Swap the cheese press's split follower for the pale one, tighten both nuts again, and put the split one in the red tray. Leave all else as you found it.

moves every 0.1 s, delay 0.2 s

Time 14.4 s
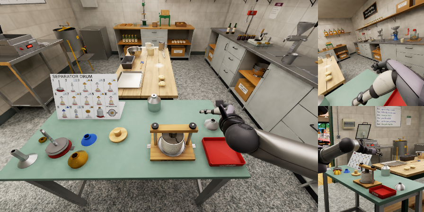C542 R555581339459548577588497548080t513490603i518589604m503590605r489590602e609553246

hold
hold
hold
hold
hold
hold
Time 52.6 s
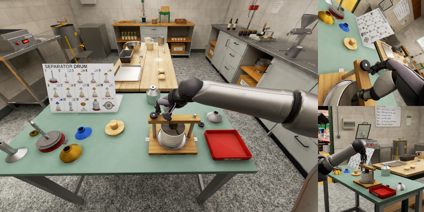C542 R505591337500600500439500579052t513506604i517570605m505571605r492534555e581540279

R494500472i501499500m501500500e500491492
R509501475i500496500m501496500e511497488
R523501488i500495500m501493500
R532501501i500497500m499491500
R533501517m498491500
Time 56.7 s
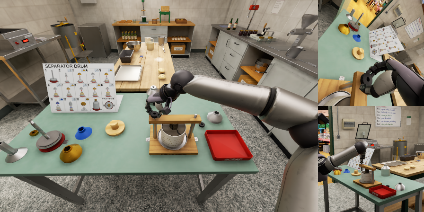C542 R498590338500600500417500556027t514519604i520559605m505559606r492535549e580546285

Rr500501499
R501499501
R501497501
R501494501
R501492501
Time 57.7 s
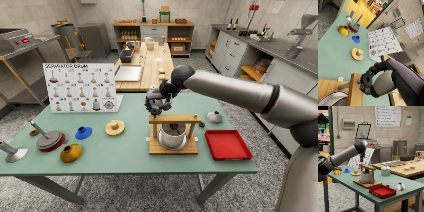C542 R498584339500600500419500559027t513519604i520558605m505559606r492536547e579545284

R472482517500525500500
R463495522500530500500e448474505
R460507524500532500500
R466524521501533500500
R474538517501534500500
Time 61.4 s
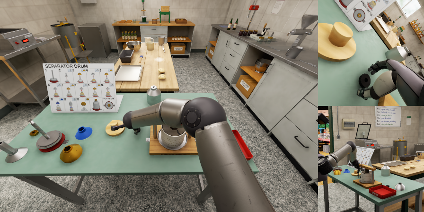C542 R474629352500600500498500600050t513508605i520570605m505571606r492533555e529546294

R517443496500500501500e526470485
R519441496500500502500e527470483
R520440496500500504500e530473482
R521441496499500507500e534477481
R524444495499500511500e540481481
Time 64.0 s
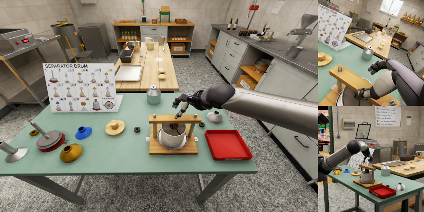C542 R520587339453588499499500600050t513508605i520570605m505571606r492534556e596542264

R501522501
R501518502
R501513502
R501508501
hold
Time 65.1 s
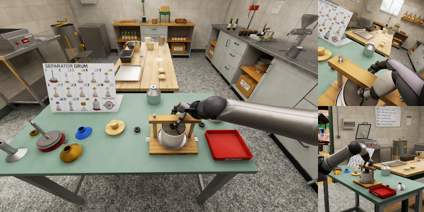C542 R520597339453588499499500600047t513509605i520568605m505569606r492534556e595543266

Rt500504500i500495500m500494500
Rt500504500i500495500m500494500
Rt500504500i500494500m500499500
Rt500505500i500494500m500500499
Rt500508499i500496499m500494498r500500499
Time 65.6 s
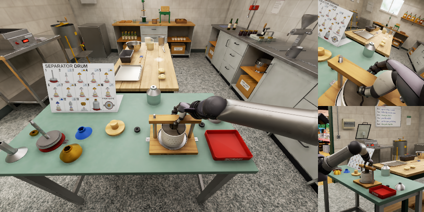C542 R520597339453588499499500600033t513515605i520560606m505562606r492534556e595543266

Rt502523494i499489497m499486495r500500498
Rt504535486i498482494m499481492r500500497
Rt504538484i497481494m499480492
R502500501t504538483i497479493m499479491r500500498
R502497502r500500498
R502492502r500500498
R501485501r500500498
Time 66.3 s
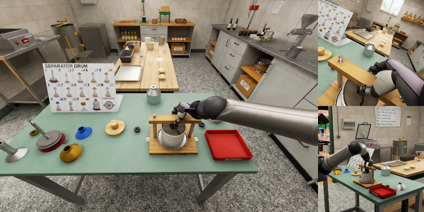C542 R520597339453588499499500600029t512518604i519560605m504560605r492534552e596543266

R501478501
R502473501r500500498e500495494
R502469502e500494494
R503467506e498494496
R505466511t505537484r500501499e495492499
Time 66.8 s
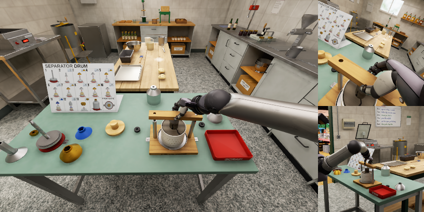C542 R520587339453588499499500600029t512518604i519560605m504560605r492534549e596541264

R507473519e493495505
R510484527
R512506533
R512526535t503538484m501479492r500501499
R513543535
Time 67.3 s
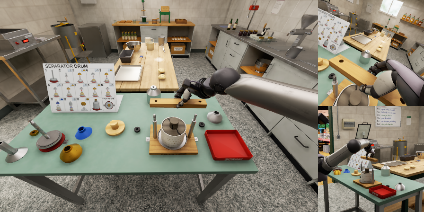C542 R523578347453588499499500600029t513517604i519560605m504559605r492535548e594541267

R513550535501500500500
R513554535e494521524
R513554535e493524525
R513555535
R513554535
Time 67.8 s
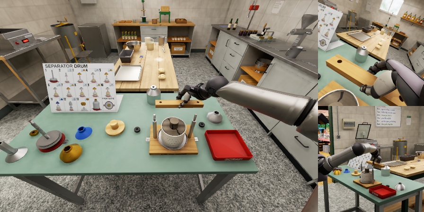C542 R527596361453588499498500600029t511517604i520559605m507560606r492535547e591550278

R512554535
R513554535500500500500
R512551532
R510547527
R507538519t506538484r500501499
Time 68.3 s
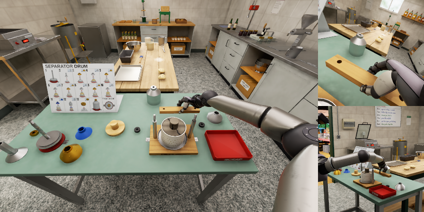C542 R533622377453588499498500600029t511517604i520559605m507560606r492535547e585566289

R505529512
R503520507
R502513504
R501507502
hold
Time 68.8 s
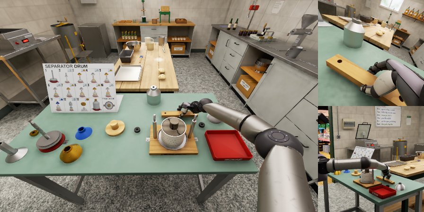C542 R535634381453588499498500600029t512517604i520559605m507560606r492536546e581575292

hold
hold
Rt504530490i498484496m498483494
Rt501511498i499495499m499494498
Rt500499500i500501500m500501500
Rt500498500i500502500m501502500
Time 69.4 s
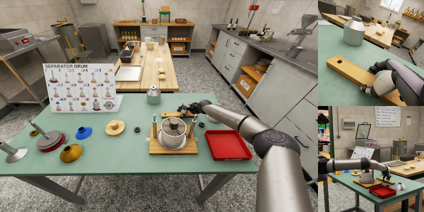C542 R535635381453588499498500600030t513517604i520559606m506560606r492536546e581575292

Rt500498500i500503500m501503500
Rt500497500i500504500m501504500
Rt500490499i500511499m500510499r500499504
Ri500511499m499511499r500497505
Rt500493500i500507500m499508499r500498506
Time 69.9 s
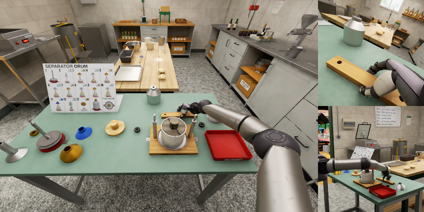C542 R535635381453588499498500600042t512511605i520566606m507566606r492536547e581575293

R501502502t500498500m499503500r500499505
Rr500500504
R501498502
R502492501e503493498
R503480499e507488495
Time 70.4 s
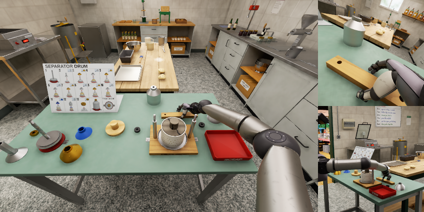C542 R535635381453588499498500600055t512505604i520573606m506573605r492534555e581575293

R504469495e510478491
R506457489e515469485
R507450483
R509445479500501500500
R509444476500503500500
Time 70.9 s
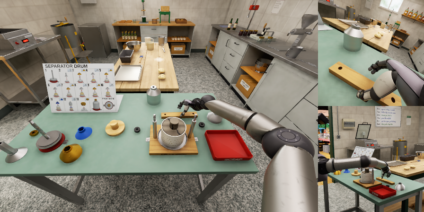C542 R536622378453588500498500600055t512505604i520573606m506573605r492534555e586566288

R508445475500506500500
R505448473499509500500e513464469
R497459469499513500500e509464469
R488472463499515500500
R477487456500516500500
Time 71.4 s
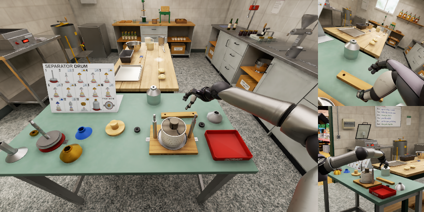C542 R538598367453588504507499600055t512505604i520573606m506573605r492534555e593550276

R469497452500516501500e493465476
R466503452500515502500e490471482
R468504455500514502500e488477488
R475504465500512502500
R483503476499509501500
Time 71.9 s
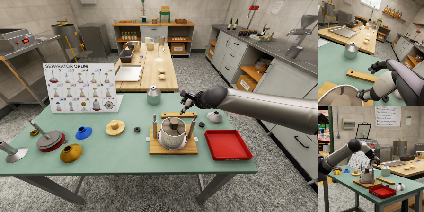C542 R527593347455588515530499595055t512505604i520573606m506573605r492534555e591537266

R491503488
R497502496
R500502499500500501500
R501501501
hold
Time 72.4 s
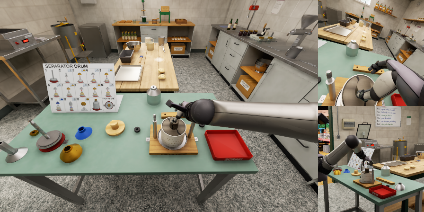C542 R520594339456588519539500592055t512505604i520573606m506573605r492534555e589534265

hold
R501504501
R501509501
R501516501
R501521501499500500500
R500523501
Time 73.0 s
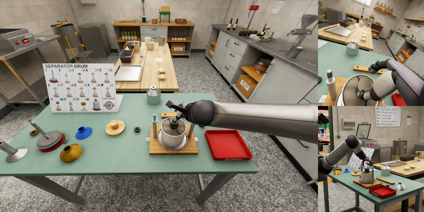C542 R520596339455587520539499592055t512505604i520573606m506573605r492534555e589534266

R500522501
R501518501
R501513501
hold
R501504501
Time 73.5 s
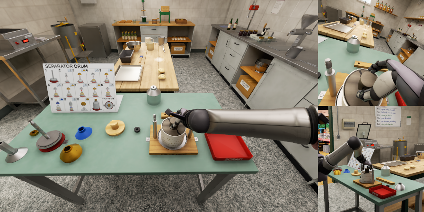C542 R520604339455588519539500592055t512505604i520573606m506573605r492534555e588537270

hold
hold
hold
Rt501506501i500497500m500496500
Ri500496500m500495500
Rt500506500i500496500m500495500
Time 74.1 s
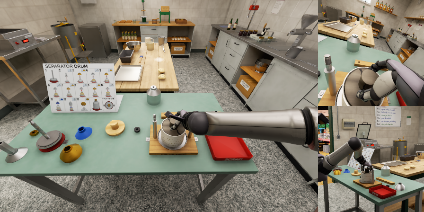C542 R520605339455588519539500592055t512505604i520573606m506573605r492534555e588537270

Rt500504500i500495500m500495500
Rt500503500i500495500m500495500
Rt500504500i500495500m500495500
Rt500504500i500495500m500494500
Rt500504500i500494500m500494500
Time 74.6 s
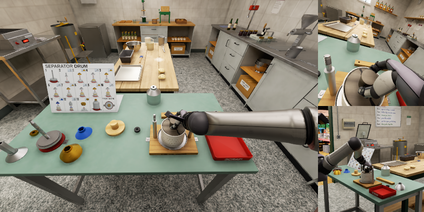C542 R520605339455588519539500592040t513513605i520566606m506565606r492534555e588537270

Rt500499500i500494500m500500499
Rt500502499i500499499m500498499
Rt501518496i499493498m499491497r500500499
Rt503534489i498486496m499484495r500500497
R502500501t505542483i498480494m499479492
R502497501
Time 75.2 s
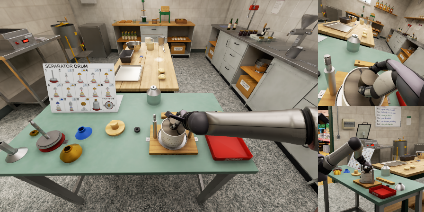C542 R520605339455588519539500592033t513516604i520560605m505562605r492534554e588537270

R502492501i498479493m499478491r500500498
R501484501t504537485i497481494m500480492r500500498
R501476500500499500500t502530490i498486496m500484494r500500498
R502467496500497500500t502531489i498485496m500483494r500500498
R503459491500495500500t503535486i498483495m500481493r500500498
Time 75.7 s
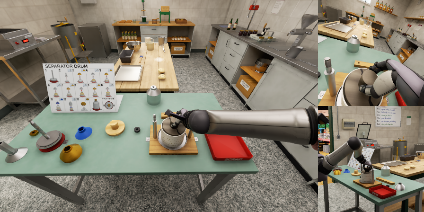C542 R520600339455588519539500592031t513516604i520560605m505562605r492534551e588535267

R503453483500492499500t504539484i497481494m500479492r500501498e512493470
R501451478500490499500t504540482i497480493m500479491r500501498e516501473
R490458477499488499500e511503484
R476468480499487499500r500501499e499497496
R458482484499487500500e483487508
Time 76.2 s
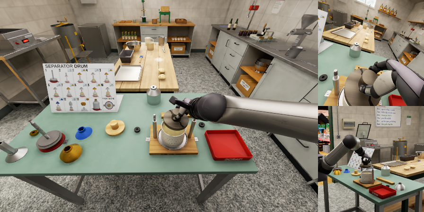C542 R520580331454588514528500596031t513517604i521559605m505562605r492535548e594534257

R445492486500487500500e471480516
R438499488500487501500
R437503489500487501500
R442511491500486501500
R449521495500487501500e462492525
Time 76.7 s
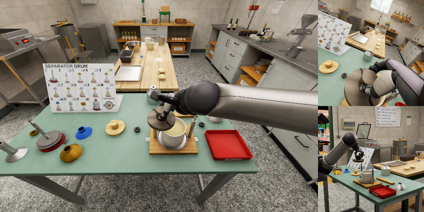C542 R499575324453588505511500599031t513517604i521559605m505562605r492536547e583527264

R460536500500489501500e466500528
R469549506500491502500
R475558509500494502500
R477562509e465516536
R477563509e466525539
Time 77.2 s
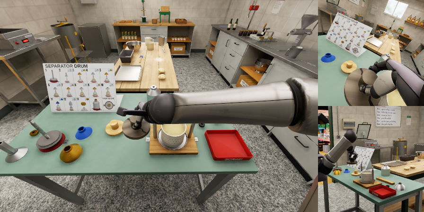C542 R478591323452588497493500600031t513517604i521559605m505562605r492536547e568527276

R478563509
R480560509
R483556508
R488546506
R494536504500500500500
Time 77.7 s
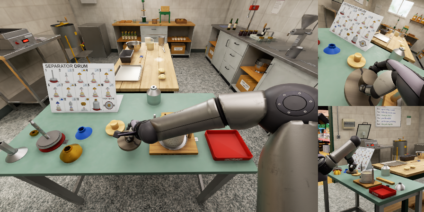C542 R468618326452588496491500600031t513517604i521559605m505562605r492536547e556542292

R498523503
R501514502
R501507501
hold
hold
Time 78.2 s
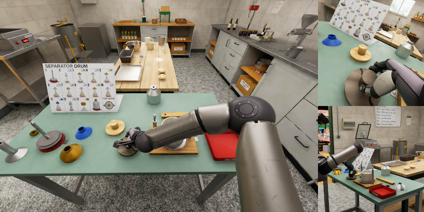C542 R466628327452588496491500600031t513517604i521559605m505562605r492536547e553550297

R502501501
hold
Rt502531489i497485496m500483494
R501501501t500511498i499495499m500494499
Rt500499500i500501500m500501500
Rt500498500i500502500m500502500
Rt500498500i500503500m500503500
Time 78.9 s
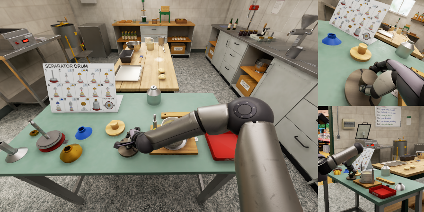C542 R466629327452588496491500600033t513515605i521560605m506562605r492536547e553550297

Rt500497500i500504500m500504500
Rt500489499i500511500m500511500r500499504
Rt500491500i499510500m500509500
Rt500494500m500505500r500499505
Rt500499500r500499505
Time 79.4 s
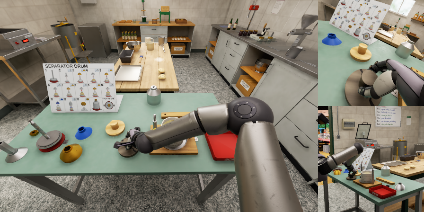C542 R466628327452588496491500600053t513506604i521571605m506573605r492535550e553550297

Rt500501500
R501497501
R500492501r500500501
R497484501
R491478502500500501500
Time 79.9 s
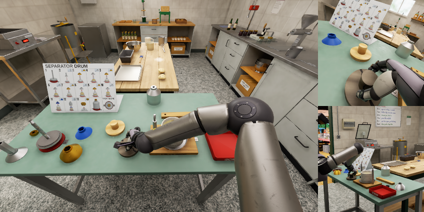C542 R466627327452588496491500600055t513505604i520573605m506573605r492534555e553549297

R479473505
R467473508500500501500
R459477516500500502500
R456483523
R461492535500501502500
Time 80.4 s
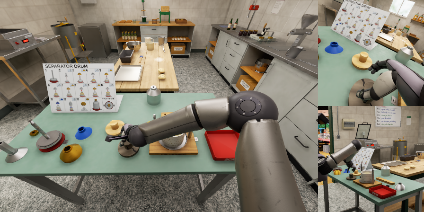C542 R457617329451587496491500600055t513505604i520573605m506573605r492534555e545543294

R469499544500501503500
R480506550
R490510551500500503500
R498510542
R501508531
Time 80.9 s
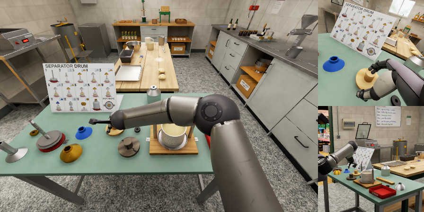C542 R442616348448585496492500600055t513505604i520573605m506573605r492534555e532551297

R502505517
hold
hold
hold
R502504502500501500500
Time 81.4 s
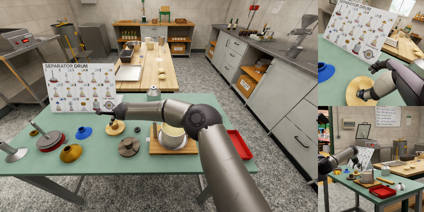C542 R442617355447585496492500600055t513505604i520573605m506573605r492534555e530557298

R502508502
R502515502
R502520502
R501523502
R501522502
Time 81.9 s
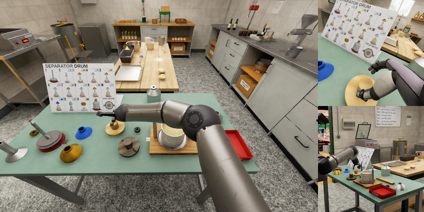C542 R442622356447585496493500600055t513505604i520573605m506573605r492534555e529558299

R501517501
R501512501
R501507501
hold
hold
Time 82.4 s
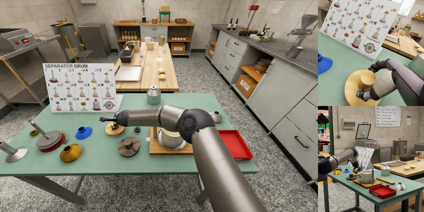C542 R442628356447585496493500600055t513505604i520573605m506573605r492534555e527562299

R501501501
hold
Rt500504500i500496500m500496500
Rt500505500i500495500m500495500
Rt500505500i500495500m500495500
Rt500505500i500495500m500495500
Rt500505500i500495500m500495500
Ri500495500m500495500
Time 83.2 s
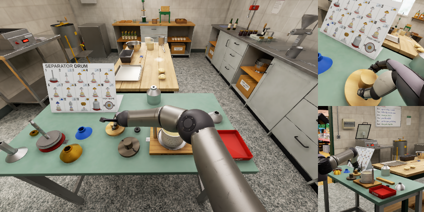C542 R442629356447585496493500600045t513510604i520568605m506568605r492534555e527562299

Rt500504500i500495500m500494500
Rt500504500i500495500m500495500
Rt500499500i500498500m500499500
Rt501515497i499494498m499493497r500500499
Rt502531490i498486496m499486494r500500498
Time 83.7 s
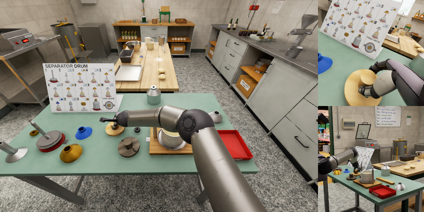C542 R442628356447585496493500600036t513513605i520562605m506562606r492534555e527562299

Rt504542483i498481494m499480492
R501500501t504540483r500500498
R501496501t504540483i498480494m500479492r500500498
R502491501t504537485i498481495m500480493r500500498
R505480502t502529490i498485496m500484494r500500498e506490499
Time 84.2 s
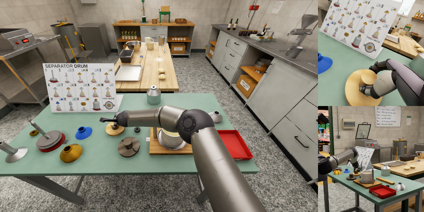C542 R442628356448585496493500600032t513516604i520560605m505562605r492534552e527562299

R509470502t502529491m499484495r500500498
R518458504r500500498
R524449505t503533488i498484495m499482493r500500498
R530443506t504537485i498482494m499480492r500501498
R533441507t505540482i497480493m499479491e532476493
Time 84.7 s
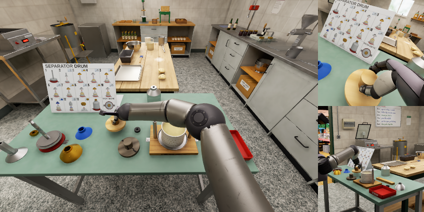C542 R448612357447585497493499600032t512516604i520560605m505561605r492534549e534554298

R534441507i497480494r500501499e532480492
R534441507r500501499e530483491
R535443506e527483490
R537446505e527485490
R543457501e532487488
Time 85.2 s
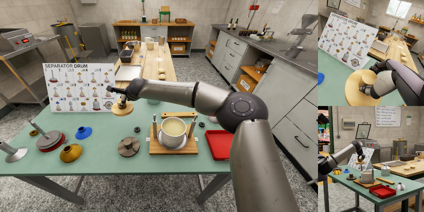C542 R463585359447585497493500600031t513517604i519561605m503561605r492536547e549545295

R551470497e539490486
R559484492e547494482
R564494489t503539483i498479493e553498478
R567499487499502500500e553501475
R568501486499504500500
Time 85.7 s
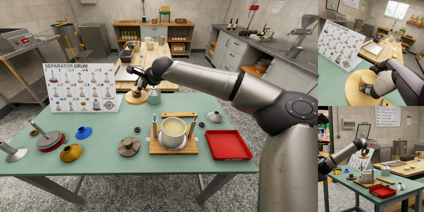C542 R484575357447585497493499600031t513517604i519561605m503561605r492536547e569542288

R568501485499509499500
R567503485499513499500
R560507483499517499500e536500464
R552515482499519499500
R535529479500520499500
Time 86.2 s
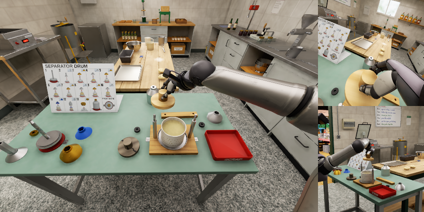C542 R515576349448585505510500599031t513517604i519561605m503561605r492536547e590543274

R518542476500520500500
R505549476500518501500t502539483m502479491e505503494
R499548479500515501500
R499538487500510501500
R499525493
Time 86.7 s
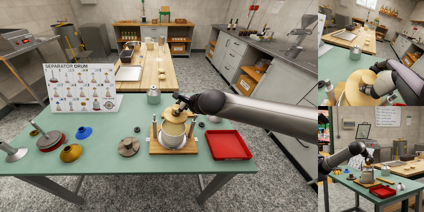C542 R521594340451585520537500593032t511517604i520560605m506562605r492536547e596545267

R500513498
hold
R501502501499500500500
Rt508539483
hold
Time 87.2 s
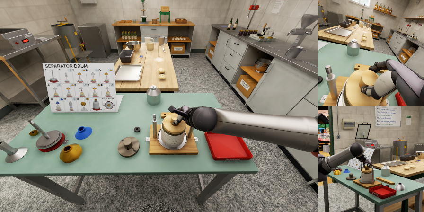C542 R520598338451585521539500592031t508517604i520560605m507563605r492536547e596546268

hold
hold
R501501501499500500500t508539483
R500502501498500500500
R499503502496500500500
